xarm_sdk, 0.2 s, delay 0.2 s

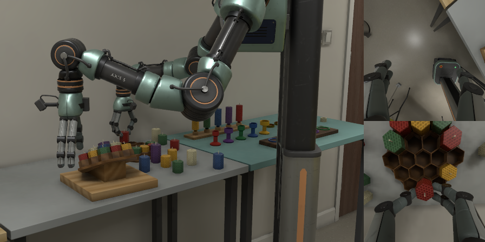R 495 -478 82, 0 0 -100, 73 68 0, 28, tips 0 -23 145, 12 23 147, -12 22 146. L 498 410 248, 0 0 -100, 0 -100 0, 126, tips 0 75 145, 12 -74 147, -12 -74 147. Base. Camera 206 1664 608, 3 -98 -22, -100 -3 1
right.set_servo_cartesian([494.7, -477.7, 81.8, 180.0, -0.3, 133.1])
right.set_gripper_position(189)
right.move_thumb(0.0, -22.8, 145.2)
right.move_index(11.5, 22.8, 146.6)
right.move_middle(-11.5, 21.8, 146.3)
left.set_servo_cartesian([497.5, 410.1, 248.4, 180.0, 0.1, 0.0])
left.set_gripper_position(850)
left.move_thumb(0.0, 75.1, 145.4)
left.move_index(11.5, -74.1, 146.5)
left.move_middle(-11.5, -74.1, 146.5)
base.move(0.0, 0.0, 0.0)

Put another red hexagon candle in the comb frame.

right.set_servo_cartesian([497.2, -480.3, 79.9, 179.9, 0.1, 133.0])
right.set_gripper_position(92)
right.move_thumb(0.0, -18.4, 143.8)
right.move_index(11.5, 17.8, 145.1)
right.move_middle(-11.5, 19.3, 145.2)
left.set_servo_cartesian([496.6, 410.3, 248.7, 179.9, 0.2, 0.0])
base.move(0.2, -0.1, 0.0)
